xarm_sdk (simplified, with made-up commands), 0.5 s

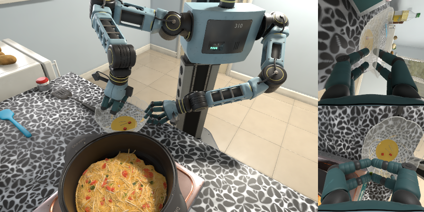R 326 -482 173, -10 -19 -98, -90 45 0, 0, tips 19 -6 108, 19 7 108, -19 7 108, -19 -7 108. L 267 -350 74, -16 -90 -41, -7 -40 91, 7, tips 19 12 130, 19 -11 130, -19 -11 130, -19 12 131. Camera 881 -424 635, -76 15 -63, 15 99 4
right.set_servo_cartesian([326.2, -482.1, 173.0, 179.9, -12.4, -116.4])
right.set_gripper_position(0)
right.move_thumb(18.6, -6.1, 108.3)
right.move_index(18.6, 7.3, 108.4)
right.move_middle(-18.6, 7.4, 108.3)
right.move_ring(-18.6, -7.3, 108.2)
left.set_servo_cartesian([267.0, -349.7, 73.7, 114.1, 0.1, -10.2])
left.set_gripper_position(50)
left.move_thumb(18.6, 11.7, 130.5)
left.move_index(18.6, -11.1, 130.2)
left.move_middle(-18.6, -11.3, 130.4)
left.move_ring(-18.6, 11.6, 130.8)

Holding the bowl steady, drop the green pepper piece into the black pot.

right.set_servo_cartesian([443.3, -468.2, 214.2, 180.0, -5.7, -116.3])
right.move_thumb(18.6, -5.2, 107.8)
right.move_index(18.6, 6.2, 107.0)
right.move_middle(-18.6, 5.5, 107.2)
right.move_ring(-18.6, -5.5, 107.2)
left.set_servo_cartesian([266.5, -349.6, 74.0, 113.6, 0.1, -10.2])
left.set_gripper_position(0)
left.move_thumb(18.6, 4.9, 128.0)
left.move_index(18.6, -0.1, 125.1)
left.move_middle(-18.6, -0.1, 125.1)
left.move_ring(-18.6, -0.2, 126.2)
